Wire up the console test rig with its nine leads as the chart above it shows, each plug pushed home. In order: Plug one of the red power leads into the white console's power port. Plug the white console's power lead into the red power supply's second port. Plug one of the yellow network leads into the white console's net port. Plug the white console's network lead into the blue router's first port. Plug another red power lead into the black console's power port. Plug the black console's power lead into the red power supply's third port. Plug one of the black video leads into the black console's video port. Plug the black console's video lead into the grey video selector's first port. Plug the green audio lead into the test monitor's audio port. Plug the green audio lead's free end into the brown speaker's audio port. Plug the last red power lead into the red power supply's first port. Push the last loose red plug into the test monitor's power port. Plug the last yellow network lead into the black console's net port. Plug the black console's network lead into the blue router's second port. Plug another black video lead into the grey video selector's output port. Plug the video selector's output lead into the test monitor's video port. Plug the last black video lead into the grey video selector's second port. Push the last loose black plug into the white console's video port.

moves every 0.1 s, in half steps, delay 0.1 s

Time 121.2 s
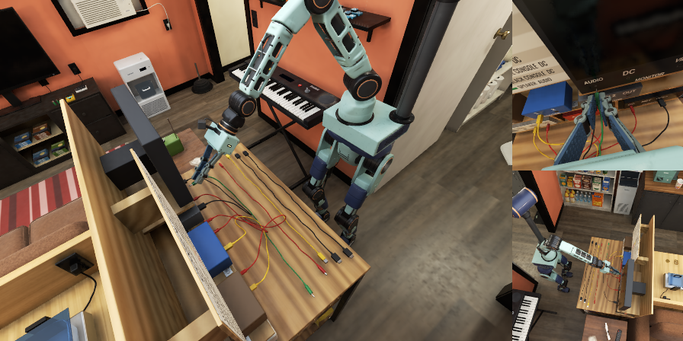C548 R437652385438565456442500581010e538552453

R492500494
R493500496
R493500496
R493500496
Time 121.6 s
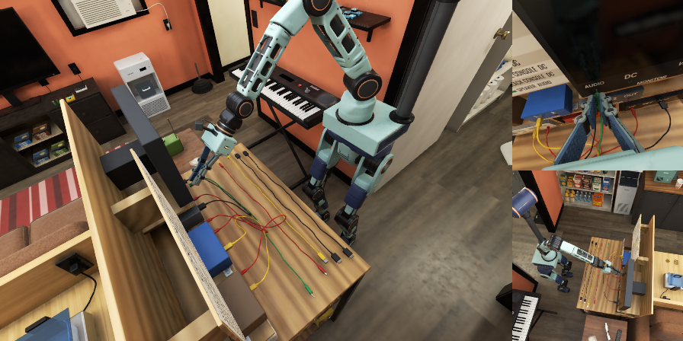C548 R435652383438565456442500582010e537553452

hold
hold
R490500492
R483500488
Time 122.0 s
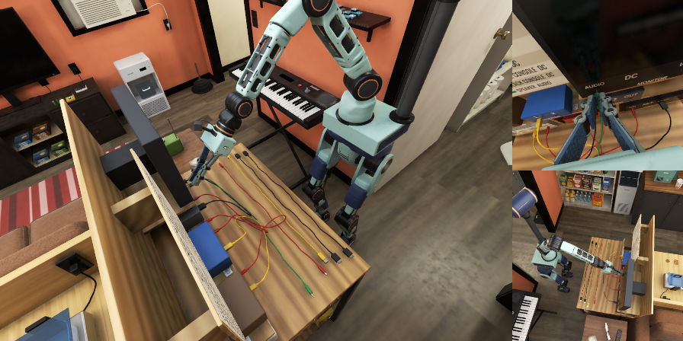C548 R435652383438565456442500582010e536553452

R478498485
R478498485
R478498485
hold
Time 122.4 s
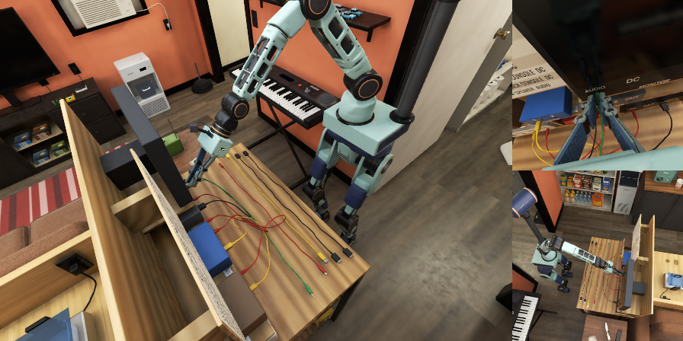C548 R433652382439566457442500582010e534555451

R490498494
R497498497
R500498500
R502498501
